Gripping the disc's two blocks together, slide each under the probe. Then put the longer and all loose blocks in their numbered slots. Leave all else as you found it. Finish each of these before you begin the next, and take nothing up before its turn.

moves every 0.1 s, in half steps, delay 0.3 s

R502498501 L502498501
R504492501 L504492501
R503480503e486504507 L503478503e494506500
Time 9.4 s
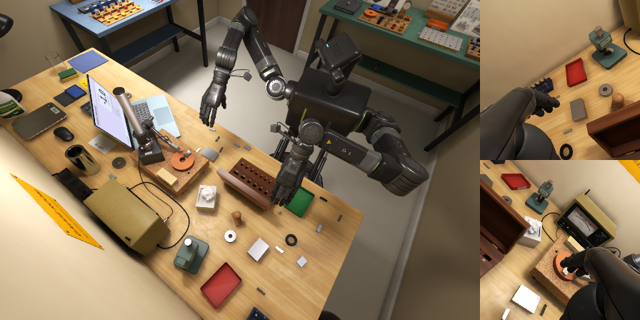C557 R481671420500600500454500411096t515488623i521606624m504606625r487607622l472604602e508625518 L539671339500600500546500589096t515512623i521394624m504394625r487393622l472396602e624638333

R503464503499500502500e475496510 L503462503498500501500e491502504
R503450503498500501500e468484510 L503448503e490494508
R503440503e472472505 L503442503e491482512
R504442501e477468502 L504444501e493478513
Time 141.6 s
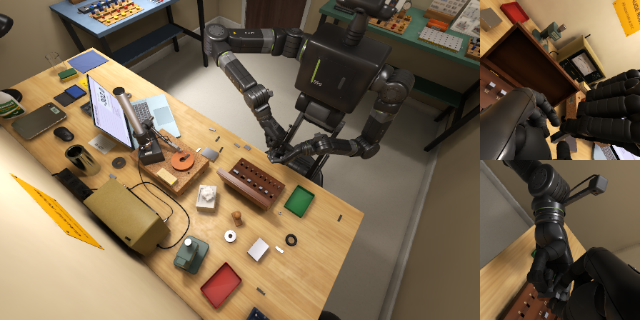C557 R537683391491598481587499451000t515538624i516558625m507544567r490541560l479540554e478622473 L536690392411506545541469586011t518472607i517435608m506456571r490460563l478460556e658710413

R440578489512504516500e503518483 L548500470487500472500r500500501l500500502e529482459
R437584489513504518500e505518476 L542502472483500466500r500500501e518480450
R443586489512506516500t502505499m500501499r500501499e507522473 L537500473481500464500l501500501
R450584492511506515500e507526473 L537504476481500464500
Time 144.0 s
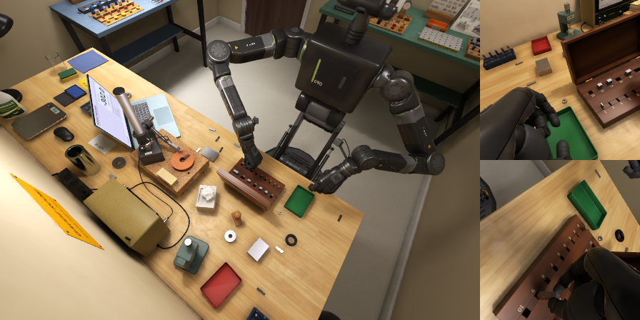C557 R516717388470595498581525447000t516538624i516558625m507545566r490542559l479540554e481633463 L582703359471592527566499575010t518471607i517435608m506457574r490459566l479460559e689678372

L534512473487540502500
Rt500505499 L534514473486540501500
L533514474487540499500
L534516475487540499500
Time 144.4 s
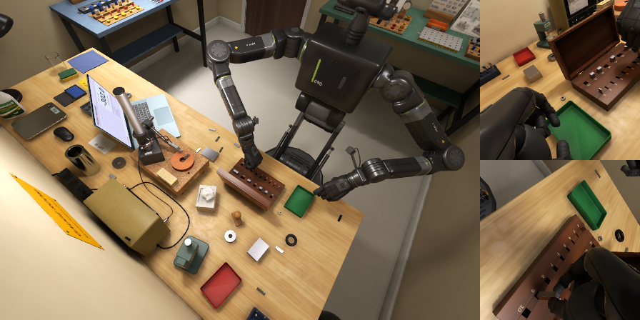C557 R516717388470595498581525447000t516538624i516558625m507545566r490542559l479540554e481633463 L589707353478594526586506551010t518471607i517435608m506457574r490459566l479460559e697667370

L534516475488540501500
L534516475487540502500
L532514477487542502500
L532516477487542499500
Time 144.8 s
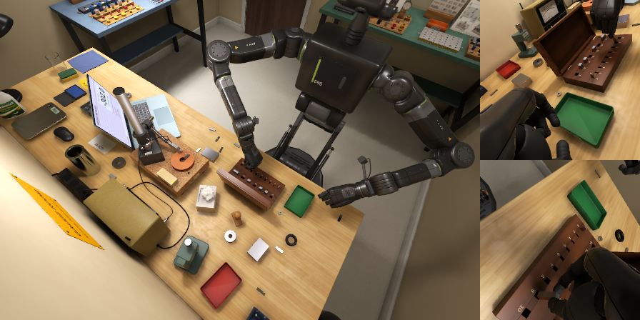C557 R516717388470595498581525447000t515538625i516558625m507545566r490542559l479540554e481633463 L595710348484596523595509529010t518471607i517435608m506457574r490459566l479460559e700661369

L532516477487540499500
L532518477487540499500
L532518477486540501500
L532518477486542501500
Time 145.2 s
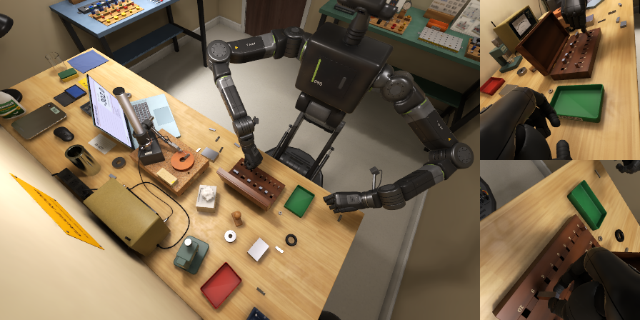C557 R516717388470595498581525447000t515538625i516558625m507545566r490542559l479540554e481633463 L603714342489598518599512498010t518471607i517435608m506457574r490459566l479460559e699662368

L532520479487542499500
L529522479487540499500
L528524480487540499500
L526524481488538501500
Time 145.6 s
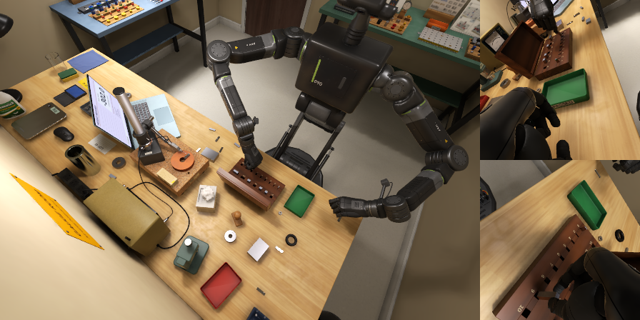C557 R516717388470595498581525447000t515538625i516558625m507545566r490542559l479540554e481633463 L610718337492599512595511470010t518471607i517435608m506457574r490459566l479460559e696664367

L521518488490530500500
L516512491493520500500
hold
hold
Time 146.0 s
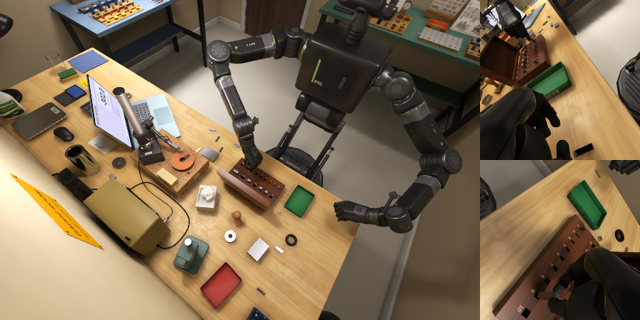C557 R516717388470595498581525447000t515538625i516558625m507545566r490542559l479540554e481633463 L614722333494600506585508448010t518471607i517435608m506457574r490459566l479460559e692667365

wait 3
R498498504
L498496504
R498498504
hold
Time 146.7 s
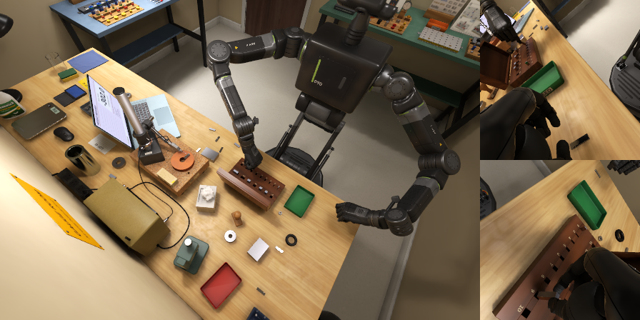C557 R516717388470595498581525447000t515538625i516558625m507545566r490542559l479540554e481633463 L616724331494600504580507441010t518471607i517435608m506457574r490459566l479460559e691667365

hold
hold
R498500501504500502500 L502510503
R500502500508500504500 L502522503499502498500
R502502499509500506500 L504538505
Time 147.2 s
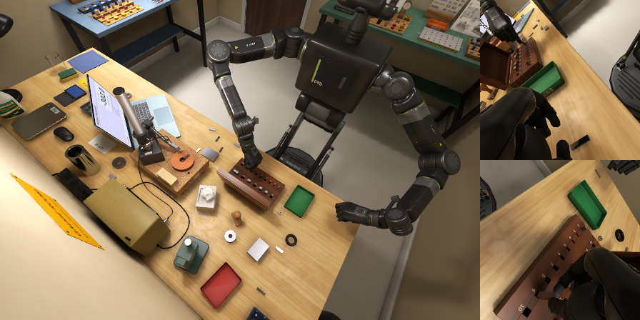C557 R515717388470595498581525447000t515538625i516558625m507545566r490542559l479540554e481633464 L616724332494600504580507441010t518471607i517435608m506457574r490459566l479460559e691667365

R502500499508500504500 L502544503
L502542503
L500532503499500498500
R501500502 L500522503
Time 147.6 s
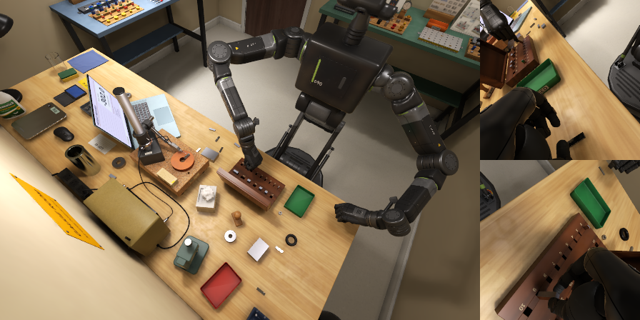C557 R515718388468595502581528448000t515538625i516558625m507545566r490542559l479540554e482632461 L617727332495600504580506440010t518471607i517435608m506457574r490459566l479460559e690669365

R500502500 L500514503
R502504499 L500506503
R500504497 Lt500498500i500503500
R500504497 Lt500496501i501505500
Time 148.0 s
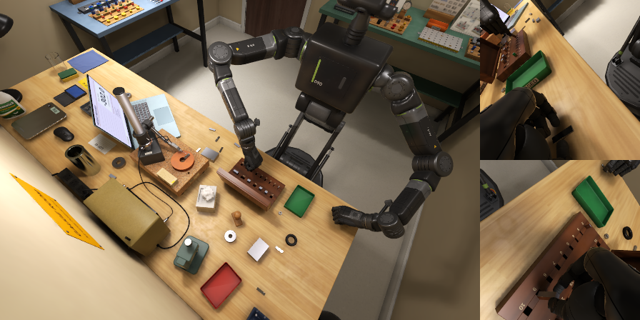C557 R515718388467594504580531449000t515538625i516558625m507545566r490542559l479540554e482632460 L617736332496600504580505440010t518471607i517435608m506457574r490459566l479460559e688672366

R500504497 Li501505500
R500500503493502497500 Li501505500
R499498508484504495500 Lt500498500i500505500
R496498515475504493500 Lt500498500i500505500
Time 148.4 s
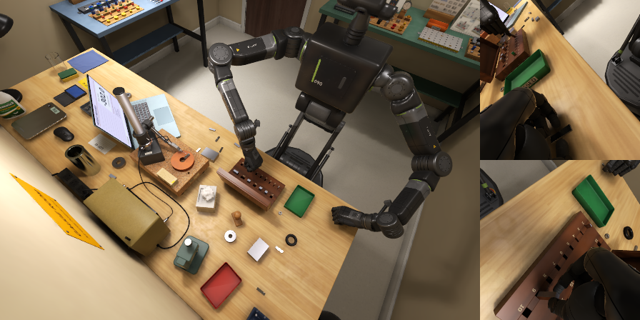C557 R516719387467594504580531449000t515538625i516558625m507545566r490542559l479540554e483633459 L617736332496600503580505440007t517469606i518438608m506457574r490459566l479460559e688672366

R497500517471504494500 Lt500498500i500505500
R497502517469504495500 Lt500497500i500505500
R498502514469504495500e487512557 Lt500501500i500501500
R498502514469502495500e490514551 Lt501498498i501503498m500500499r500500498l500500499
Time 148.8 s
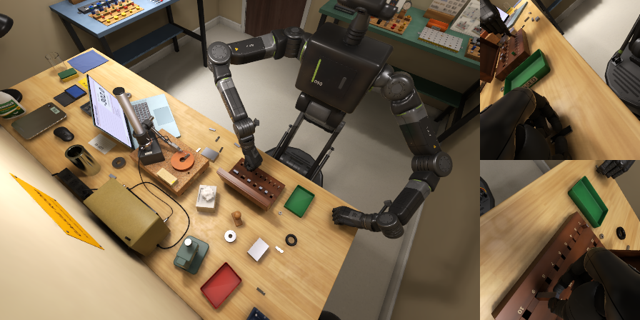C557 R516719387469595496580524445000t515538625i516558625m507545566r490542559l479540554e481634464 L617736332496600503580505440000t517465606i519444608m506457574r490459566l479460559e688672366

R498500514473500497500t500506498i500496499e492516547 Lt501495497i501505497m500500497r500500497l500500497
R500500510483500497500e496516532 L501496502i501505497r500500497
L501492502m500500497r500500497l501500498
L501484502t501494497i501506497m500500497r500500497l501499498
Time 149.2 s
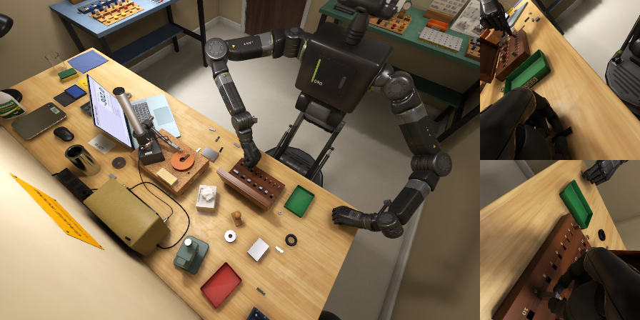C557 R515720389472593478579509440000t515538625i516558625m507545566r490542559l479540554e478636475 L617736332496600503580505440000t517466606i519445608m506457574r490459566l479460559e688672366

L500478500t500493497m500500497r500500497l501499498
L498462501
L498448501m500500497r500499497l500500498
L501446502
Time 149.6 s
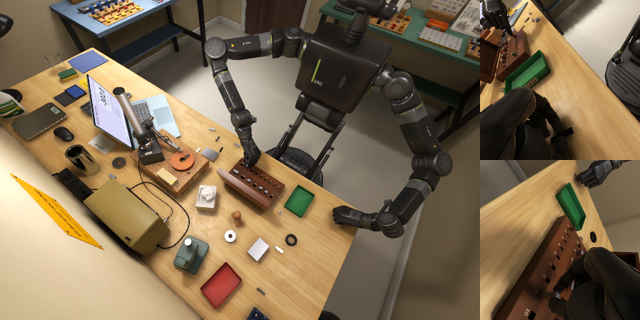C557 R515720390473592471579504439000t515539624i516559625m507545566r490542559l479540554e478638479 L617736332496600503580505440000t518465606i519445608m506456570r490460562l479460556e688672366

L501458502t501493497m500500497r500499497l500500498
L501476502
Lm500499498r499499498l500499499
hold
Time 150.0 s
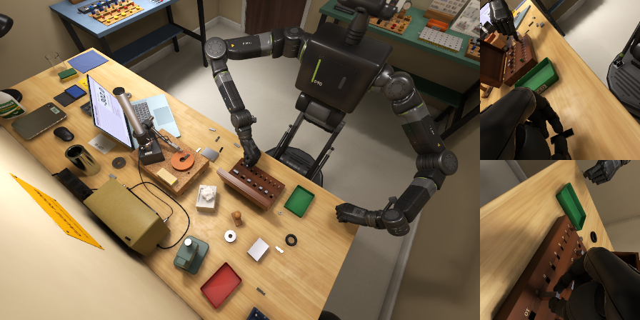C557 R515720390473592471579504439000t515539624i516559625m507545566r490542559l479540554e478638479 L617727332496600503580505440000t517465606i519445608m506456566r490459558l479459553e690668365

hold
R498500504498500501500t502509497i502491497l500501499 L494494505503494500500
R499504506494500502500t502510496i502489496m500500498r499501498 L490488507506488501500
R500508507t502510496l500501498 L483480515507476500500
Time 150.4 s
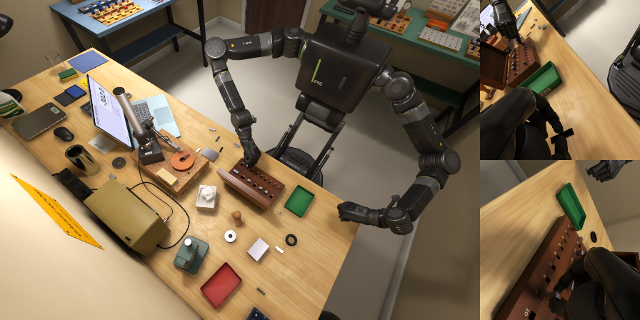C557 R515720390473592471579504439000t515539624i516559625m507545566r490542559l479540554e478638479 L617724332496600503580505440000t517465606i519445608m506455563r490458556l478459551e691667365

R499512506496500501500m500500498r500501498 L478474518510466500500
R500512503t501511496 L475472520512460499500
R500510503t501508498i501492498 L474472522513460501500e525480507
R498506501t500503499i500497499 L470474524513460501500
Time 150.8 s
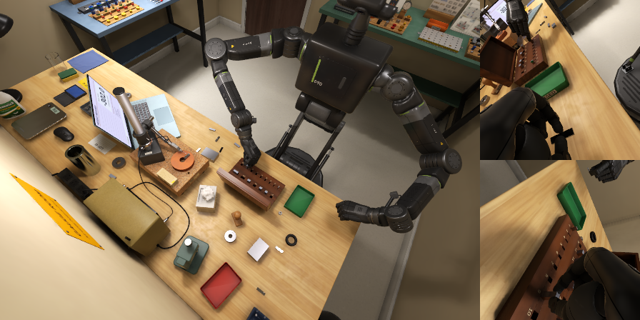C557 R515721391472591468579503439000t516539624i516558625m507545564r490542557l478541552e478640481 L615722334495600507586507450000t517465606i519445608m506455563r490458556l478459551e692667366

Rt500499500i500501500m500500501r499500501 L469476525513458501500
Rt500499500i500501500 L467478526513458501500
R501500502t500498500i500502500 L467478526513458501500
Ri500502500 L467480526516458501500
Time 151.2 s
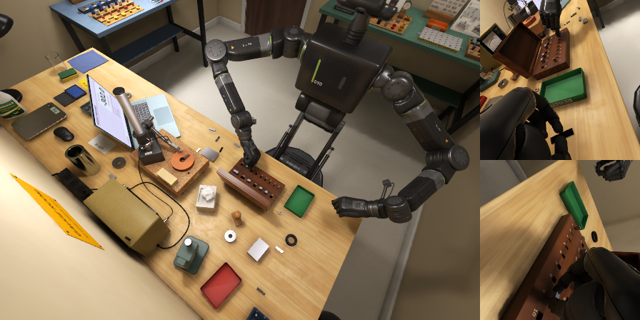C557 R515723391472590468579503439000t515538624i516558625m507545564r490543557l478542552e478642481 L610717337493599513595510472000t517465606i519445608m506455563r490458556l478459551e697664367

R501498502 L467480526516458501500
R498496501t500497500m500500502r500500502l500499502 L467482526513460501500
R498494501m500499505l500499504 L466482527513458501500
Rt500497500m499500504r501497504l500499503 L466484527513458501500
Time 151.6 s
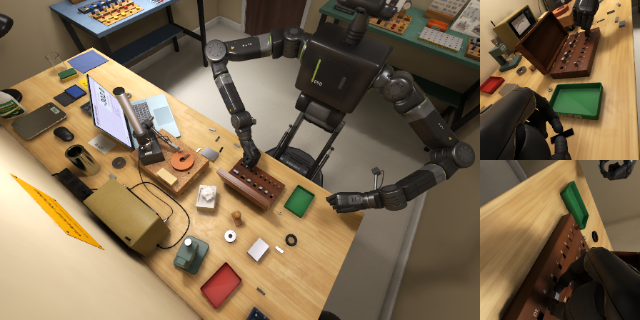C557 R515723391472590468579503439002t515536624i516561625m507545565r489543557l478542552e478642481 L603713343488597520599511505000t517465606i519445608m506455563r490458556l478459551e700661368

R501494502m499501504r500499503l501498503 L467484529514458499500
R500486500i499500500m499501503r500500503l501499504 L467484529514458499500
R500474500m500500502r500501503 L467484529514458499500
R503460500m500500502r500500502 L466484527513458501500
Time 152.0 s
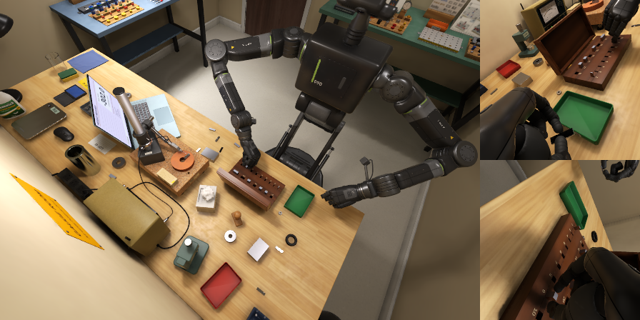C557 R515723391472591468579503439005t515533624i516561625m506544569r490541561l478540555e478642481 L596710348482595524594510532000t517465606i519445608m506455563r490458556l478459551e701660369

R508448501500498497500r500500502l500500501 L466484527513458501500
R521430502504494495500m500500502r500499501 L466484527514458499500
R532414504507492493500r500499501 L466486527514458499500
R544404503507490490500m500499501r500499501e500440490 L466484527514458499500
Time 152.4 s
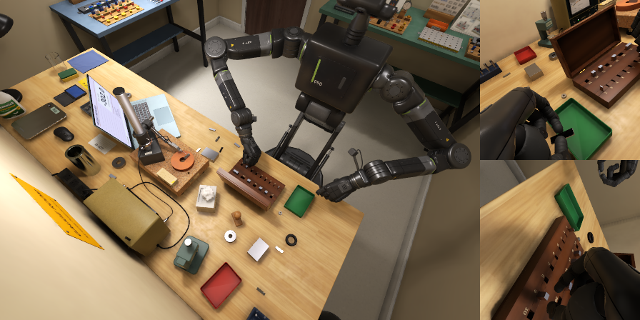C557 R515717391472591468579503439006t515532624i515562625m506545572r490541564l479539559e477639482 L590707354475593527581505558000t517465606i519445608m506455563r490458556l478459551e699664370

R548402502509490489500m500499501 L466484527513458501500
R553404501509490489500 L467484529513458501500
R554406503510490490500 L467486529513460501500
R554410503509490491500 L463486531517460503500
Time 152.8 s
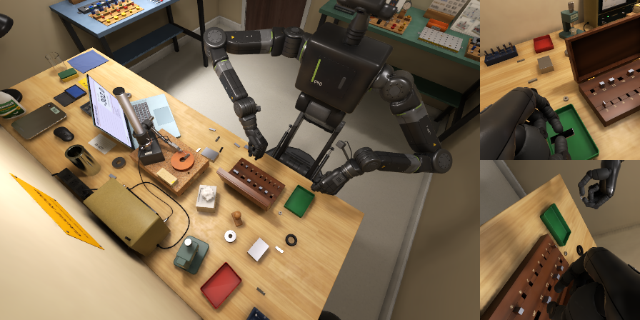C557 R522701391479593470583500444005t515532624i515562625m506544574r490540566l478539559e477630482 L583704359467590528562498579000t517465606i519445608m506455563r490458556l478459551e693674372

R550416504506492491500 L462486533519462506500
R538436502504494492500 L459484535521466512500
R526458501504496495500e506476488 L459484535521472519500
R513480501e505484489 L459486535523480528500
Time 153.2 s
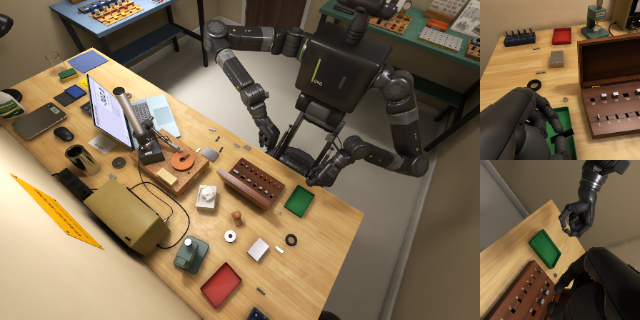C557 R532685392486595474586499449005t515532624i515561625m506544574r490540566l478539559e477621479 L577702364460588526541492591000t517465606i519445608m506455563r490458556l478459551e681686374

R504492499 L462488530522486534500
L466490527521494536500
L467492526520498538500
L469492525519500540500
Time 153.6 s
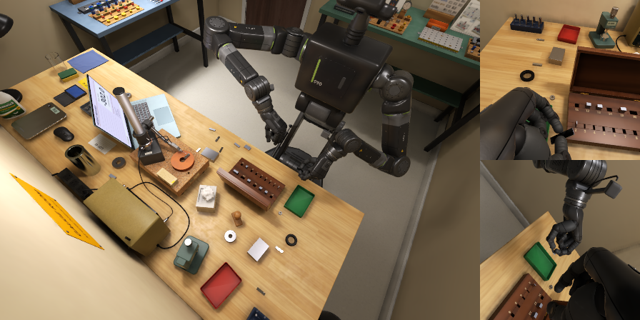C557 R537676392490596476587497451005t515532624i515561625m506544574r490540566l478539559e478617477 L568699371444578529524482595000t517465606i519445608m506455563r490458556l478459551e671695380

L469492525519500540500
L469492525518500539500
L467492526518498539500
L466494525519498540500
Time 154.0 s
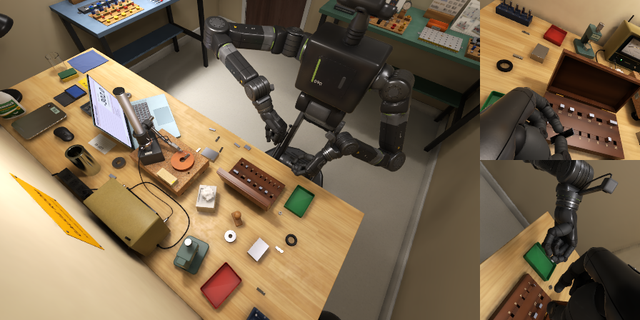C557 R538676392490597476587496451005t515532624i515561625m506544574r490540566l478539559e478617477 L560696377424553538528474592000t517465606i519445608m506455563r490458556l478459551e673700390

L466494525519498540500
L466494525519500540500
L463492527518500539500e487512534
L452488530517500534500
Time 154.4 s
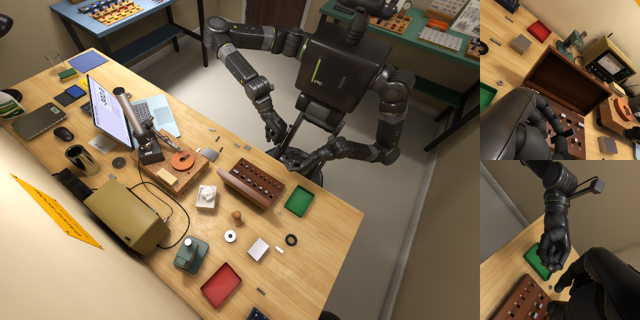C557 R537676392490596476587496451005t515532624i515561625m506544574r490540566l478539559e478617477 L552694382414526543535470589000t517465606i519445608m506455563r490458556l478459551e674704401

L443484531514500529500
L444482528508500519500
L456486522
L475490513
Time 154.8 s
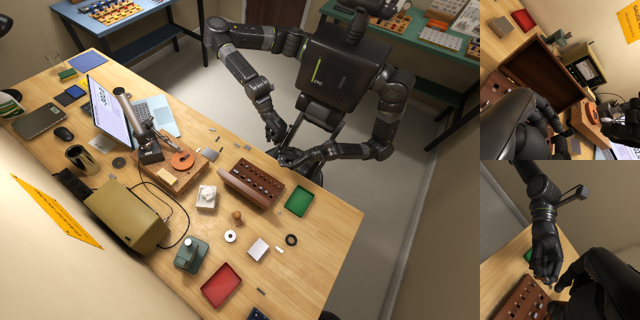C557 R538676392490596476587496451005t515532624i515561625m506544574r490540566l478539559e478617477 L546692387410502545542469585000t517465606i519445608m506455563r490458556l478459551e671706408

hold
hold
hold
hold
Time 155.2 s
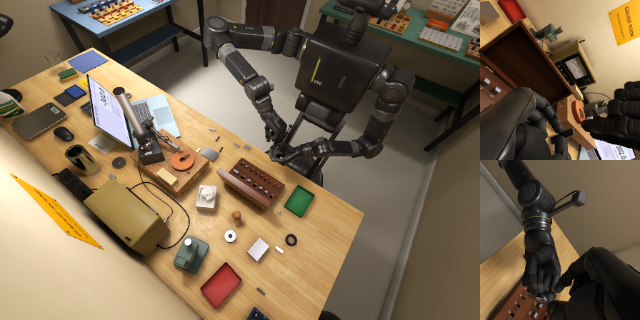C557 R537676392490596476587496451005t515532624i515561625m506544574r490540566l478539559e478617477 L536689392411493544544469584000t517465606i519445608m506455563r490458556l478459551e662709413

hold
R503498498 L503500498
hold
L503500498
hold
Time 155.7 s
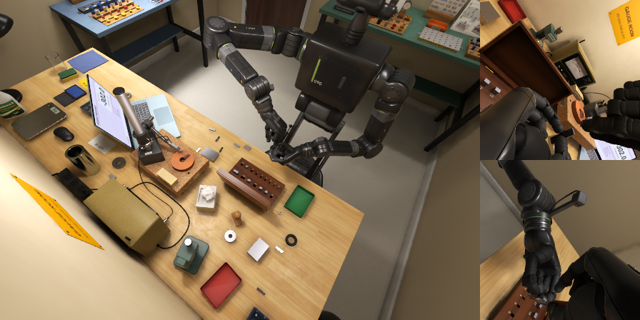C557 R537676392490596476587496451005t515532624i515561625m506544574r490540566l478539559e478617477 L536689392411493544544469584000t517465606i519445608m506455563r490458556l478459551e661710414

L502500499
R500500500 Lt502493496i501506497m500500499r500499500l500500499
R500504500499498498500
R499512498499496496500
R497520500498494494500
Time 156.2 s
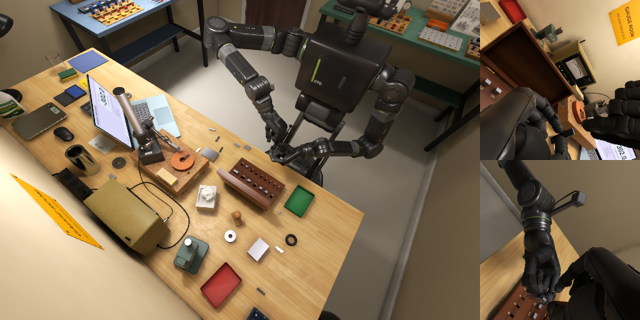C557 R538676392490596476587496451005t515532624i515561625m506544574r490540566l478539559e478617476 L537689391411493544544469584000t517465606i519445608m506455563r490458556l478459551e662709413

R496526498497494492500
R496526498495496494500
R499522498
R502514499499498498500t500504500i501495500
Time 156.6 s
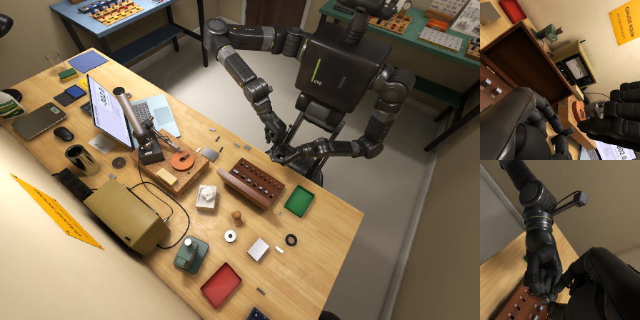C557 R538677391492597475588495453005t515532624i515561625m506544574r490540566l478539559e478620477 L537689391411493544544469584000t518465606i519445608m506455563r490457556l478459551e662709413

R503510500
Rt500504500i501495500 L502498499
R502502499t500504500i500495500
Rt500504500i500495500
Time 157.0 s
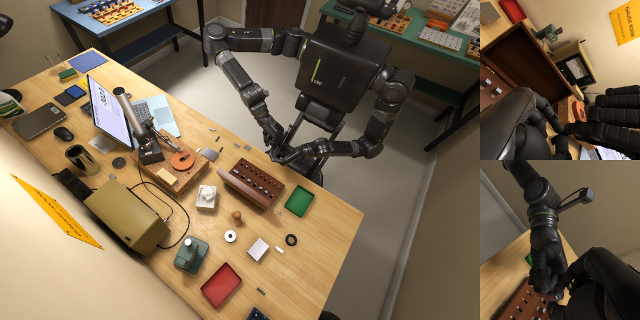C557 R537683391497596473589490455004t515533624i516560625m506544574r490540566l478539559e477624478 L537689391411493544544469584000t518465606i519445608m506455563r490457556l478459551e662709413

R502502499t500504500i501495500
Rt500501500i501498499
Rt500504498i501494497m500500498r500500499l501500499
Rt500505498m500500497r500500497l501500497
